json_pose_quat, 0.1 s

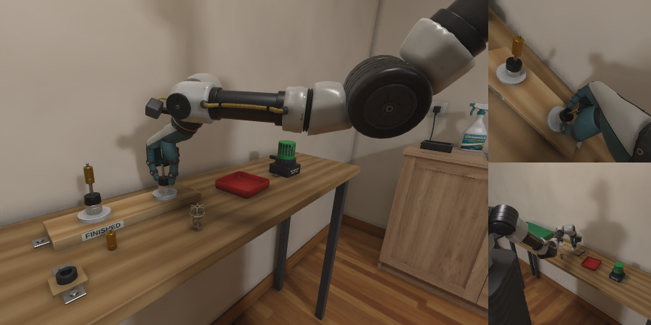R 572 -460 867, 0 0 -100, 89 -46 0, 18, tips 13 25 124, 17 70 126, 6 44 70, -10 41 62, -22 41 56. Base. Camera 358 55 1068, 5 -96 -28, -100 -6 4
{"arm": {"position": [0.572, -0.460, 0.867], "rotation": [0.001, -0.854, -0.521, -0.002], "gripper": 0.018, "thumb": [0.013, 0.025, 0.124], "index": [0.017, 0.070, 0.126], "middle": [0.006, 0.044, 0.070], "ring": [-0.010, 0.041, 0.062], "little": [-0.022, 0.041, 0.056]}, "base": [0.000, 0.000, 0.000]}

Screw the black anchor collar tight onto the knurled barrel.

{"arm": {"position": [0.573, -0.460, 0.867], "gripper": 0.011, "thumb": [-0.001, 0.031, 0.124], "index": [0.031, 0.064, 0.126], "middle": [0.006, 0.044, 0.069], "little": [-0.022, 0.041, 0.055]}}
